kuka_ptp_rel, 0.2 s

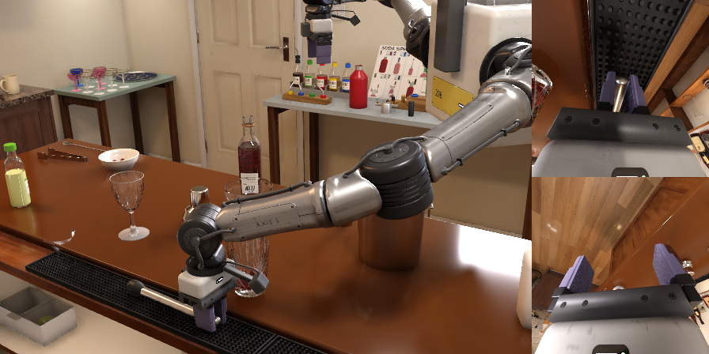R joints 33 108 -18 134 -68 91 -144, 286 -426 321, 0 0 -100, 0 100 0, 94. L joints 73 31 -90 50 84 -74 -24, 667 319 6, 0 0 -100, 71 71 0, 18. Torso joints 613. Base. Camera 694 1258 629, -13 -92 -36, -99 16 -4

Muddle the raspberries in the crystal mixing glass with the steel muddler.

R: PTP_REL {A1 -0.12, A2 -0.02, A3 0.57, A4 -0.18, A5 0.31, A6 0.35, A7 0.00}
L: PTP_REL {A1 3.59, A2 1.49, A3 -3.01, A4 2.86, A5 2.20, A6 -1.22, A7 0.65}
L: GRIP(1.0)
SET_torso({t1 -2.5})
